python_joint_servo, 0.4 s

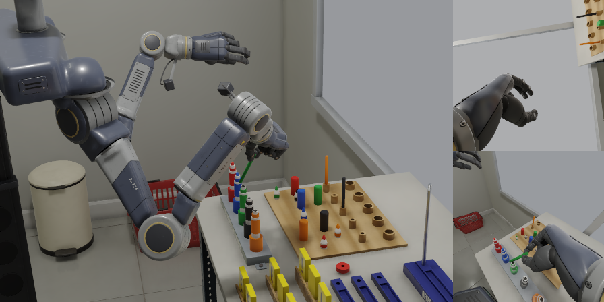R joints 63 47 -38 104 77 -100 10, 447 -256 209, -11 50 -86, 97 26 2, 0, tips 15 36 124, 16 54 126, 6 45 62, -10 43 56, -22 41 51. L joints -52 46 46 117 -2 -70 -89, 575 89 323, 88 25 -41, -40 85 -34, 33, tips 15 -22 124, 24 -71 125, 6 -71 125, -10 -40 66, -21 -39 59. Torso joints 594. Base. Camera -236 -1629 905, 37 83 -41, 91 -42 -4
right.servo_j([1.099, 0.822, -0.663, 1.808, 1.338, -1.738, 0.178])
right.gripper.move(0.000)
right.move_thumb(0.015, 0.036, 0.124)
right.move_index(0.016, 0.054, 0.126)
right.move_middle(0.006, 0.045, 0.062)
right.move_ring(-0.010, 0.043, 0.056)
right.move_little(-0.022, 0.041, 0.051)
left.servo_j([-0.907, 0.805, 0.807, 2.044, -0.030, -1.227, -1.561])
left.gripper.move(0.033)
left.move_thumb(0.015, -0.022, 0.124)
left.move_index(0.024, -0.071, 0.125)
left.move_middle(0.006, -0.071, 0.125)
left.move_ring(-0.010, -0.040, 0.066)
left.move_little(-0.021, -0.039, 0.059)
torso.move(0.594)
base.move(0.000, 0.000, 0.000)

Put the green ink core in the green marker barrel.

right.servo_j([1.109, 0.805, -0.663, 1.789, 1.332, -1.728, 0.140])
right.move_thumb(0.016, 0.048, 0.120)
right.move_index(0.018, 0.041, 0.121)
left.move_index(0.024, -0.070, 0.125)
left.move_ring(-0.010, -0.040, 0.067)
left.move_little(-0.021, -0.039, 0.060)
